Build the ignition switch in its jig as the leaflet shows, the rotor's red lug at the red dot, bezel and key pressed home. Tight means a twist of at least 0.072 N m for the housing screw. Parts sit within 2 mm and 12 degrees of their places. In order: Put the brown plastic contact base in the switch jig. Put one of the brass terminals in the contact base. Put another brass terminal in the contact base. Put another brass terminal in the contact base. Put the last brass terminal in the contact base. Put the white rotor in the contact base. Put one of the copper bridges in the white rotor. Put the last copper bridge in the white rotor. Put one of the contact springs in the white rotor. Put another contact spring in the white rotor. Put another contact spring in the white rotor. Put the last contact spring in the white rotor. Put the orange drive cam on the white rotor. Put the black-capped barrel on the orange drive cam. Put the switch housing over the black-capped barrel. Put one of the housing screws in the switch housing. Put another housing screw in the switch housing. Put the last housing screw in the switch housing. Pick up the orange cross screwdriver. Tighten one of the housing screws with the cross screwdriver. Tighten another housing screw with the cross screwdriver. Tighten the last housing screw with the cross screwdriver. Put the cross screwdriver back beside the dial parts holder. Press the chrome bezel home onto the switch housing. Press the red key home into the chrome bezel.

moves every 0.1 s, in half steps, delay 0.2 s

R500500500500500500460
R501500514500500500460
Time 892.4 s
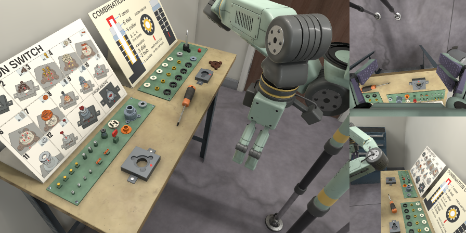C545 R548608337500600500446500416120e537571423

R500500538500500500460
R502500568500500500460
R502500590500500500460e541530584
R502500604500500500460e570516602
R505500612502502500460e597502608
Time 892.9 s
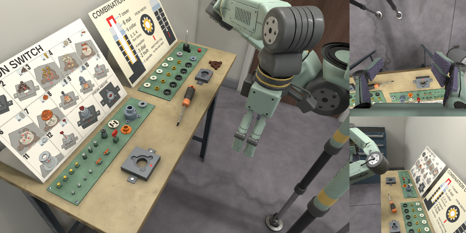C545 R548608349500600500446500416094e542575435

R505500614502502500460e623492609
R503500616502502500460e630500598
R503500616502500500460e637502584
R503500616502500498461e644498567
R503500616e654492553
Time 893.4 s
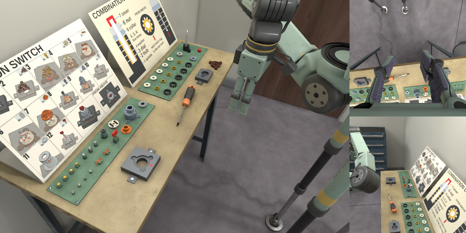C545 R549608375500600499445499416052e566576457

R503498614e647496537
R503500616502502500500e638502524
R503500614e629496508
R503500614e616496499
R503498616e606496493
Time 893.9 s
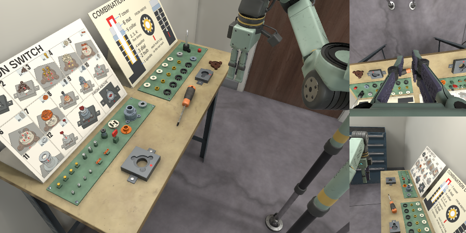C545 R550608405500600499445500417018e603577469

R503502616502502500500e591492486
R501504618e577496485
R501506616e565494484
R501510616e549500487
R503516614502502502500e536512494
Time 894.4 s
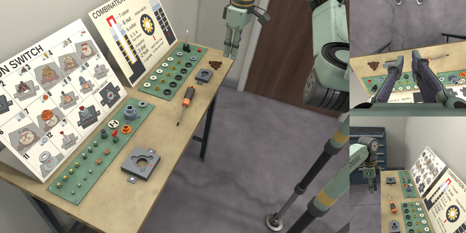C545 R551609435500600499444500417018e629576467

R501524612e528508494
R501532614e522500493
R501540612e512510499
R500552604502502500500
R498562594
